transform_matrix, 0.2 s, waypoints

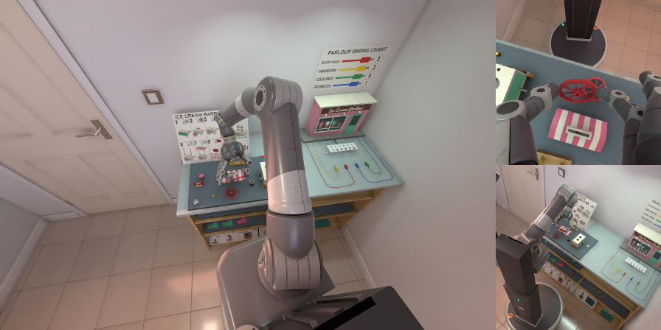R 513 -15 140, -56 2 -83, -1 100 3, 60, tips 0 -43 176, 30 100 173, 0 39 177, -30 100 174. Base. Head -21 52. Camera 10 129 882, 58 -23 -78, -36 -93 0
matrix: -0.831 -0.010 -0.557 0.513 -0.023 1.000 0.015 -0.015 0.556 0.025 -0.831 0.140; gripper: 0.060; thumb: 0.000 -0.043 0.176; index: 0.030 0.100 0.173; middle: 0.000 0.039 0.177; ring: -0.030 0.100 0.174
base: 0.000 0.000 0.000
head: -0.372 0.902

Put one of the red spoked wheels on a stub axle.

matrix: -0.733 -0.263 -0.628 0.514 -0.203 0.965 -0.168 -0.033 0.650 0.004 -0.760 0.138; gripper: 0.045; thumb: 0.000 -0.038 0.175; middle: 0.000 0.033 0.177
head: -0.371 0.902
